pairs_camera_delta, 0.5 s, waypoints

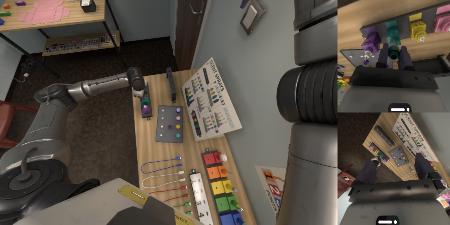R 153 -317 293, 0 13 99, 91 41 -5, 94. L -162 -108 710, 0 36 93, 25 -90 35, 27. Base. Head 24 69. Camera 750, 0 -36 -93

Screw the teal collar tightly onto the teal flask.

R: position x=+0 y=+0 z=+0 rotation rx=+0.2 ry=-0.4 rz=-0.2 | L: position x=+0 y=+9 z=+22 rotation rx=+0.0 ry=+0.0 rz=+0.1 grip=-26 | base forward=+0 left=-1 turn_left=+0.0
